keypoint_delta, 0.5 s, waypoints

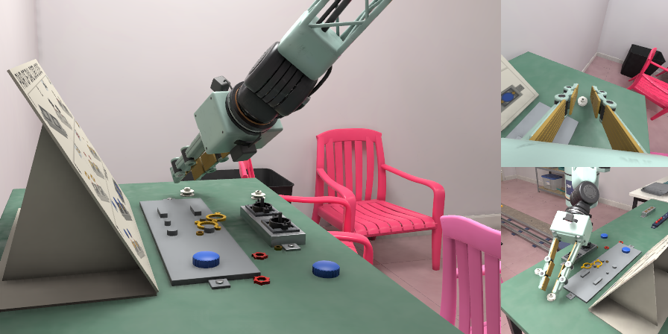R -116 240 1105, -48 57 67, 81 0 59, 34. Camera 293, 0 21 98, 100 -2 0

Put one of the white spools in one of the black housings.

R500517499512499509489499491
